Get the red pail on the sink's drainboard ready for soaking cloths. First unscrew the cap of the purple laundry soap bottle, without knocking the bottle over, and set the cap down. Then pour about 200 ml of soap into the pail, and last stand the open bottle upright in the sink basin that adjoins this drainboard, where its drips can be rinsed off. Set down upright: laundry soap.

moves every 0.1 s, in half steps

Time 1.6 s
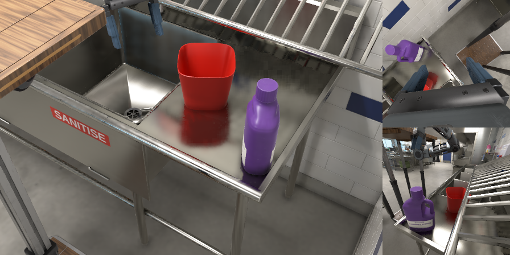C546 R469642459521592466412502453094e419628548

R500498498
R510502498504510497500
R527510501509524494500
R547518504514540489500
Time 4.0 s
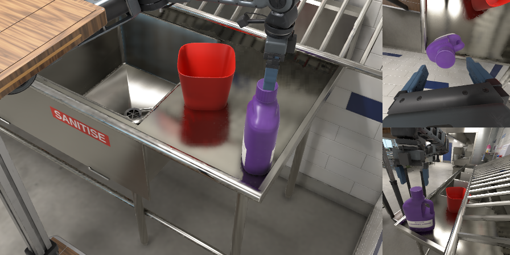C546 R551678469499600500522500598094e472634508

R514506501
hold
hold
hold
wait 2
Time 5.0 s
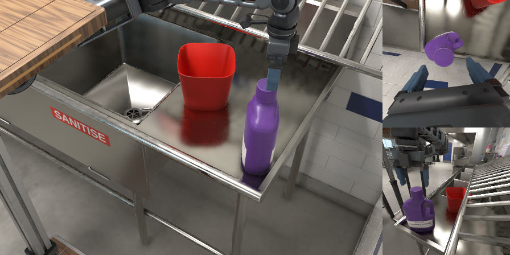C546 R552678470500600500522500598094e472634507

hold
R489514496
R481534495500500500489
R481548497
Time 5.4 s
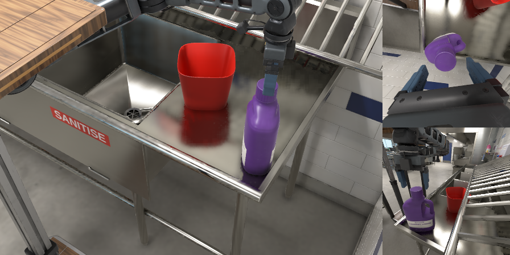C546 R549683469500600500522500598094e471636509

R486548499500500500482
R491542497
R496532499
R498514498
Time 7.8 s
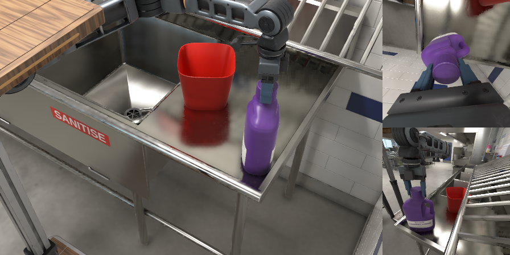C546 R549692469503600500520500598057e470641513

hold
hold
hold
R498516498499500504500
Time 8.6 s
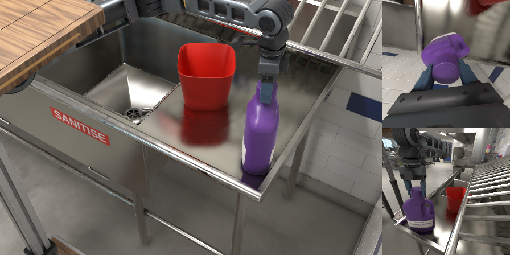C546 R548692469503600499521500598057e470642513

R498566498499490508500
R502500498500500500500
hold
hold
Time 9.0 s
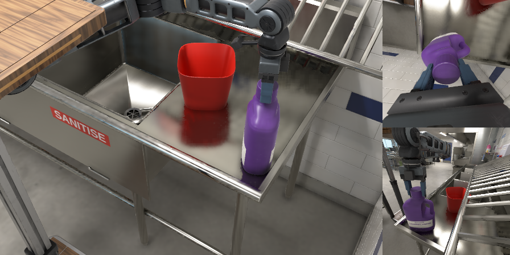C546 R549692469503600499521500598057e470642513

hold
R500500498
hold
R500510498502500502500
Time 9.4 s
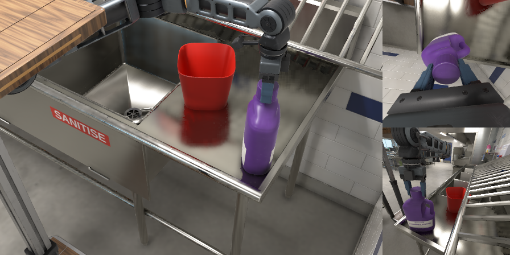C546 R549692469502600499521500598057e470641513

R496522499503500504500
R496532499503494504500
R496538501503488506500
R498542500503478506500
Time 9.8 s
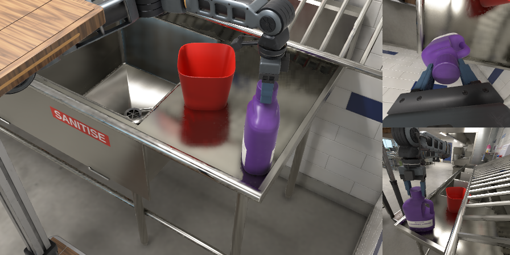C546 R549692469503600499517501599057e470641513

R498546500503470506500
R498546502503464506500
R499548504501458506500
R499548504501452506500
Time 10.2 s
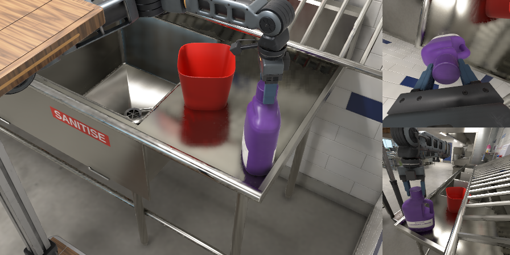C546 R549692468503600500495500600057e470641512

R499548504501450506500
R499548504501448506500
R499548504499446506500
R499548504499460506500
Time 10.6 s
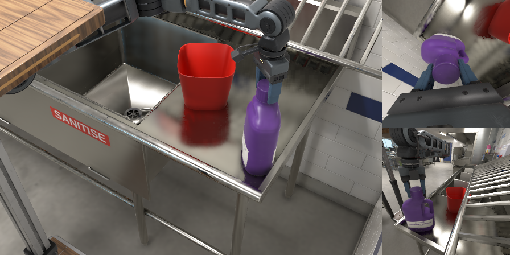C546 R549692468503600501461500592057e470640512

hold
hold
R499548504499468506500
R499546504499438506500
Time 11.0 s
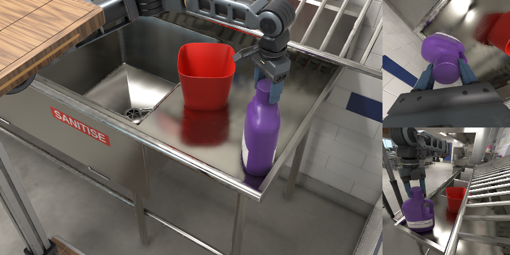C546 R549692468503600501446500584057e470640512

R499544504497416507500
R499540504497404505500
R498536502495394505500
R498532502494388503500e499524506
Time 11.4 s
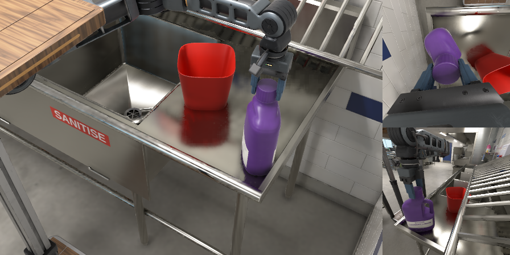C546 R549692468501600502405500530057e471638511

R498526502494386501500e501518506
R498522502494386501500
R498520502494384499500
R499518504494384499500
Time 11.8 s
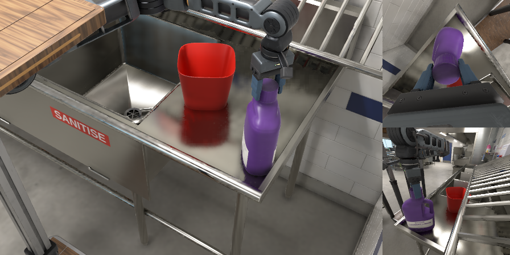C546 R548692468499600502412500452057e471637510

R499516504495384497500
R498516502497384496500
R499516504497384496500
R499516504497384496500
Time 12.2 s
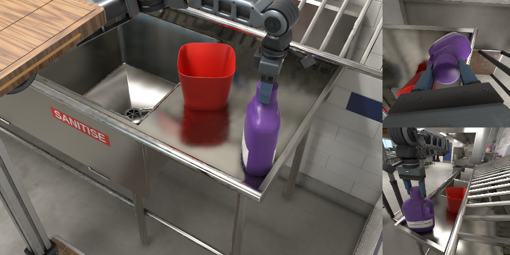C546 R548692468498600500476500403057e471636510

R499516504497384496500
R501516504499384496500
R499516504499386496500
R499516504499386496500e494504511
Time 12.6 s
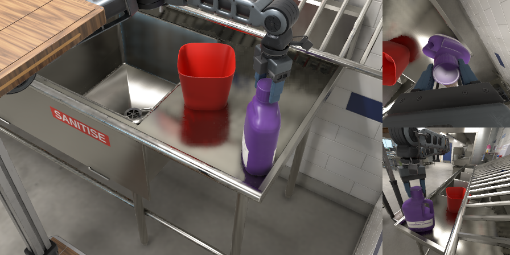C546 R548692468498600499554500416057e470633510

R501516504501384496500
R501516504501384496500
R498516502501386496500
R501516504502386498500
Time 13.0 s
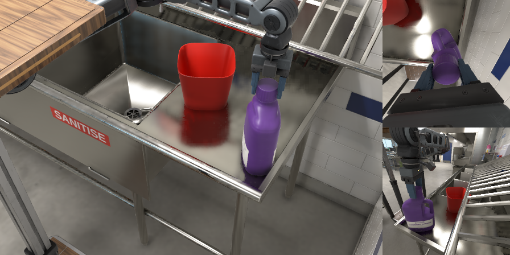C546 R548691468499600499598501482057e470631510

R501516504502384498500
R498516502502388498500
R500516502502406498500
R500514502502428500500
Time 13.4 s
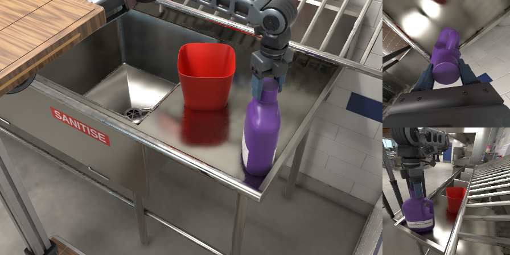C546 R548692469500600499586501551057e469628510

R500504502502460500500
R498490502
R498478502504496497500
R498464500
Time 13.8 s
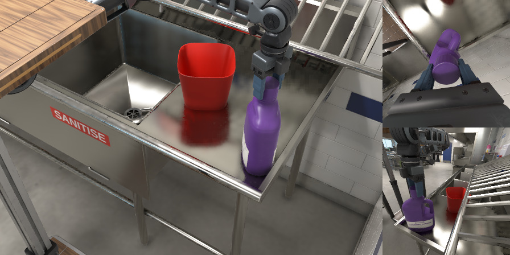C546 R549690469500600500579500561057e469626509

R498454500
R498446500500500500500
R498454500
R498466500
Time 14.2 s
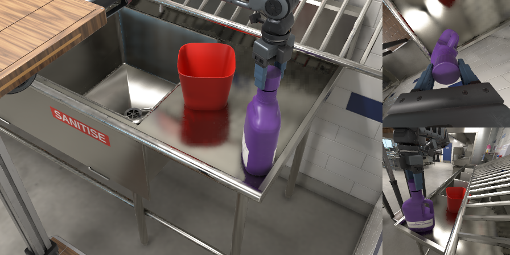C546 R549681469500600500579500561057e468622508

R498482498
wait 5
R498498498
hold
hold
hold
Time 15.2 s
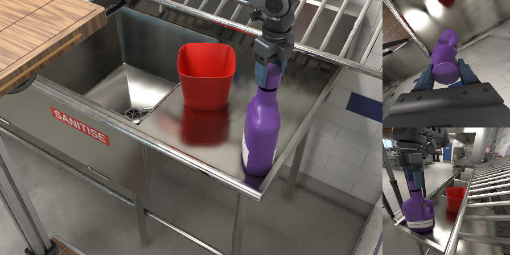C546 R549680469500600500579500561057e468621508

R473492507500508500500
R444488516500516500500
R416488528500526500500e443488567
R402498534500534502500
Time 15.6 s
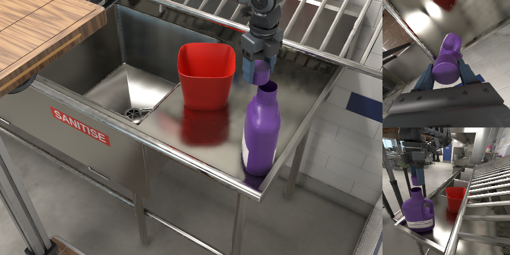C546 R539678472501600500585499553057e461619516

R401526534500540502500
R408554531500542502500
R425582526500540502500
R443596521500536502500
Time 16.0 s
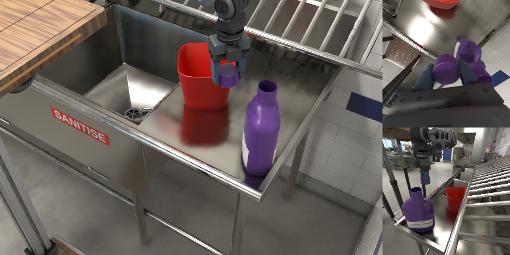C546 R522686478501600500596499529057e448622530

R458604514500530502500
R467608510500524500500
R479612506500518500500
R489614504500512500500e508572511
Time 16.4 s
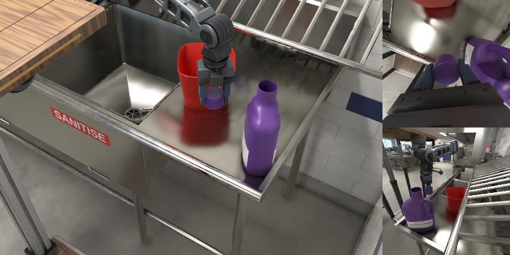C546 R514709480500600500600500509057e446634536

R496614501500508500500e511574506
R498612500500506498500e514572499
R498610500502504498500e512566498
R498604500
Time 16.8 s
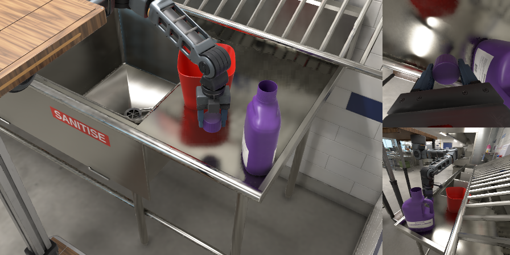C546 R513736481500600500600500503057e448649536

R498590500500502500500
R500570500
R500548500
R498530500
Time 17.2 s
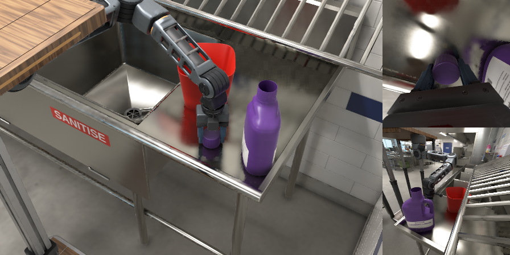C546 R513752481500600499600500502057e450659535

R498514498
hold
hold
R498510498502500500519
hold
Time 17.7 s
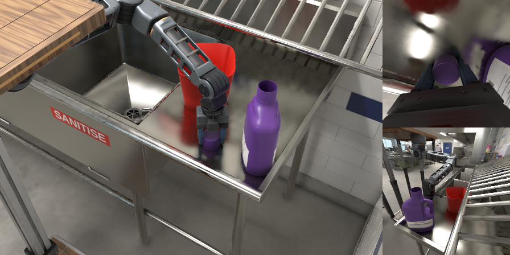C546 R513753481500600498600500502057e450660535

hold
hold
hold
hold
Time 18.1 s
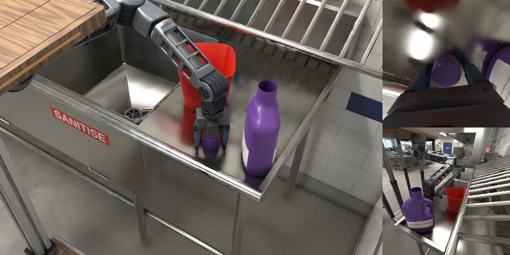C546 R513755481500600499600500502076e450661534

R500480498
R498452498
R498420498
R498394498
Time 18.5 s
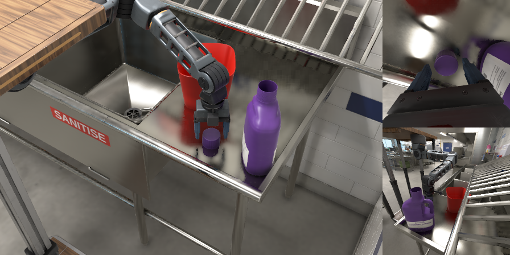C546 R513744481500600500600500502076e449656535

R498380502500500500497
R498378511
R499384527496500501500
R503392548494500501492
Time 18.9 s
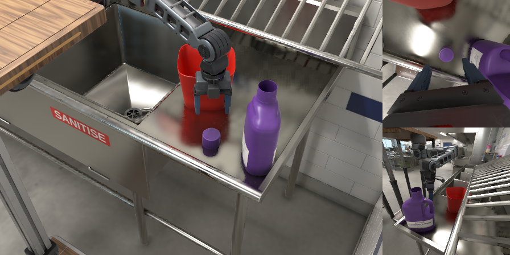C546 R513719485500600498600500502072e445641538

R518402564492500499487
R540414566492500499500
R565422547494500499497
R583430511494500501500
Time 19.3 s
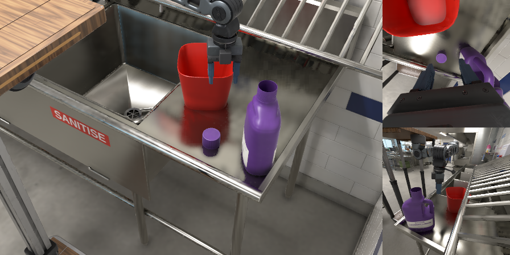C546 R523702497501600493600499502060e441634539

R595438475496500501497
R596448448496500499500
R589468439494500499496
R579500443489500498500
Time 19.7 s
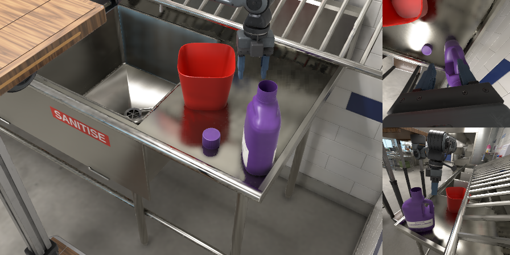C546 R543694488500599488600500502053e457633526

R560530459486500499500
R529552481486500499500
R505548495489500498500
R496524499
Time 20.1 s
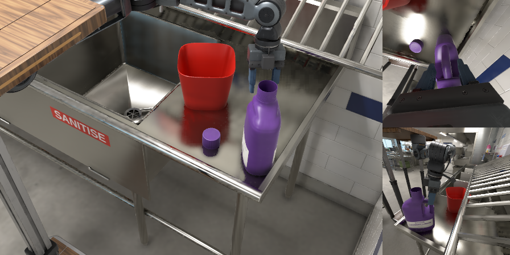C546 R549703484500598479600500502053e463641522

R498502498
hold
R498498500
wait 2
R497518494490502500500
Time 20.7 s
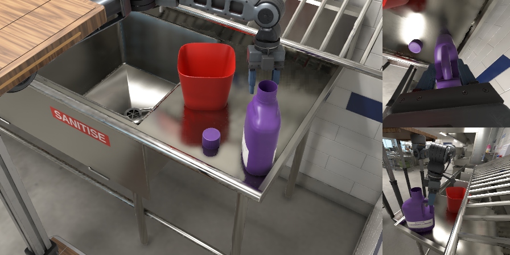C546 R549704484501598479600500502053e463642522

R496540491480504500497
R496556487472502501500
R497556482472502501500
R496552480474502501500
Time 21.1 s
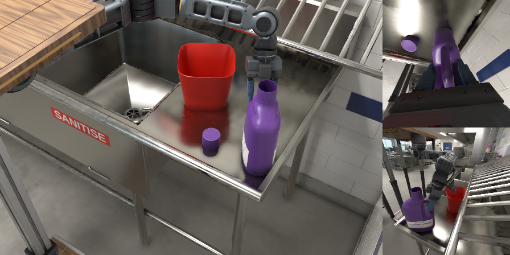C546 R548714481500593462600500500050e462654524

R499542482478502500496
R498532486484500499500
R498522490487500498500
R499510494
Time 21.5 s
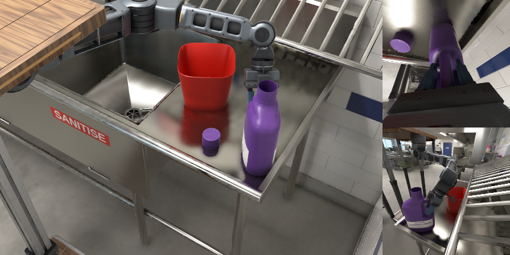C546 R548722479500587451600500499046e461663525

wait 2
R497498496500500500460
R497498496500500500460
R498498498500500500460
hold
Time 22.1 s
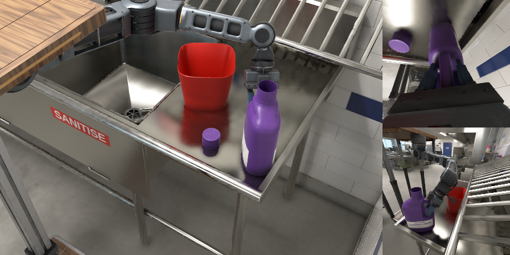C546 R548722479500587450600500499043e461663524

R500498498500500500460
R499498496500500500466
hold
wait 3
R497470494
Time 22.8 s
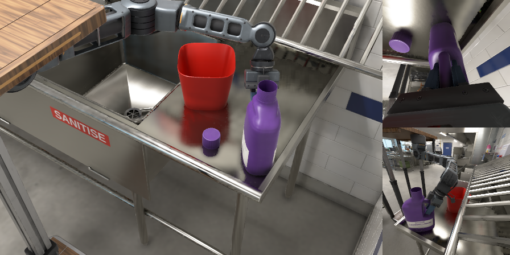C546 R548722479500587450600500499028e461663524

R494440491500504500500e500478502
R489404486502512500500
R488384478500520498500
R494402469495534497500
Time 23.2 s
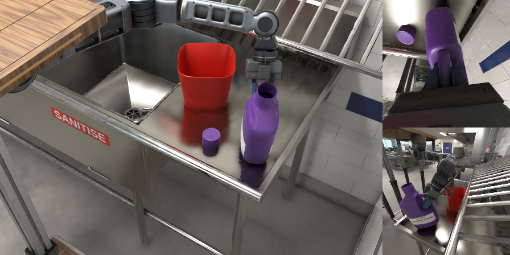C546 R547709476495588453600501491028e462655523

R502438467495544497500
R509464474496548499500
R512472486498548498500
R512480498500550498500
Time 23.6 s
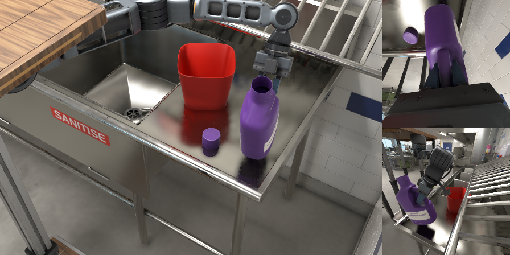C546 R548702472481588456593501463028e472651511

R512484508499550496500
R512484522503548493500
R510482533504546491500
R509482537508546490500
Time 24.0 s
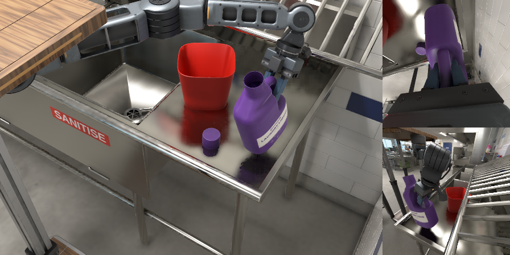C546 R551702475471590468573500432028e479649499

R509480537508544488500
R510476533508544486500
R510474531507544484500
R506474523507546482500
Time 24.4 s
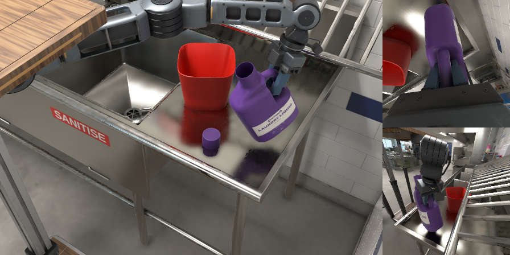C546 R554700483472595486543499410028e480645495

R506474521507544482500
R503472518505542483500
R502472512503544481500
R500470512500544480500
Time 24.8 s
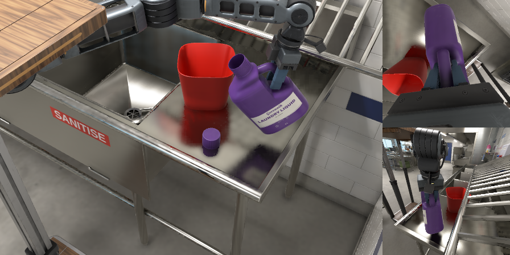C546 R556698486484599498510499401028e476641503

R496472513499544482500
R494470513499542482500
R492470512496542480500
R488466510494542479500
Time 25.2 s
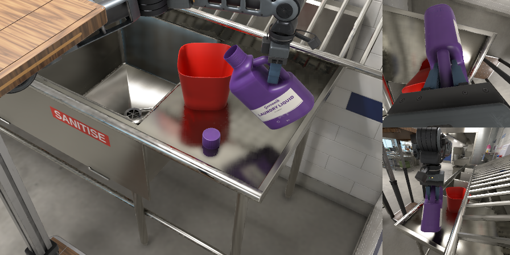C546 R556695489499600500478499402028e470639513

R481466508492544479500
R475466509492544479500
R471466509490542479500
R465464510486542480500
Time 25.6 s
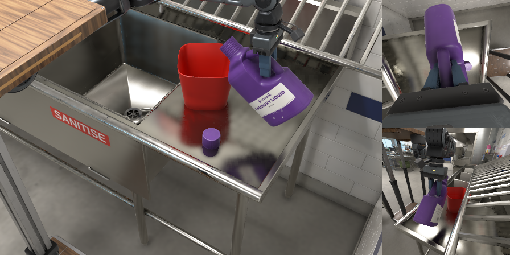C546 R551690491512599492448499415028e460639525

R462462513484540480500
R461456533479530475500
R468450550472520470500
R479456551467508465500
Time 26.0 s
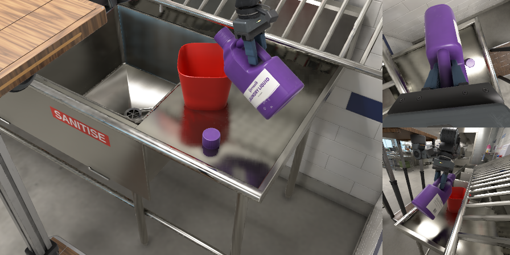C546 R545685496523594476430499429029e445645538

R487470531465502466500
R489480520463500466500
R490482514464500468500
R492484512471500475500
